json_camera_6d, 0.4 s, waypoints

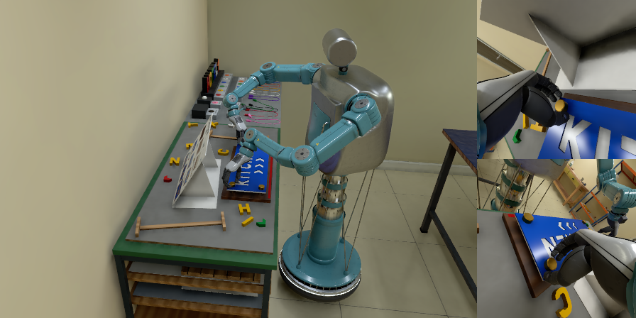R 13 -93 1985, -1 88 48, 42 44 -79, 35, tips 15 21 124, 24 72 125, 6 72 125. L -27 104 1650, -5 87 48, 71 -31 63, 35, tips 16 -22 124, 24 -72 125, 6 -72 125. Base. Camera 1820, 2 -86 -50
{"right": {"position": [0.013, -0.093, 1.985], "rotation": [0.908, -0.195, 0.372, 0.420, 0.440, -0.794], "gripper": 0.035, "thumb": [0.015, 0.021, 0.124], "index": [0.024, 0.072, 0.125], "middle": [0.006, 0.072, 0.125]}, "left": {"position": [-0.027, 0.104, 1.650], "rotation": [-0.698, -0.379, 0.608, 0.714, -0.307, 0.629], "gripper": 0.035, "thumb": [0.016, -0.022, 0.124], "index": [0.024, -0.072, 0.125], "middle": [0.006, -0.072, 0.125]}, "base": [0.000, 0.000, 0.000]}

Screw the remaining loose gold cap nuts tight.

{"right": {"position": [0.013, -0.092, 1.985], "rotation": [0.302, -0.475, 0.826, 0.953, 0.145, -0.265], "gripper": 0.036, "thumb": [0.015, 0.021, 0.124], "index": [0.024, 0.072, 0.125], "middle": [0.007, 0.072, 0.125]}, "left": {"position": [-0.027, 0.104, 1.650], "rotation": [-0.968, -0.143, 0.206, 0.250, -0.449, 0.858], "gripper": 0.034, "thumb": [0.016, -0.023, 0.124], "index": [0.024, -0.072, 0.125], "middle": [0.006, -0.071, 0.125]}, "base": [0.000, 0.000, 0.000]}
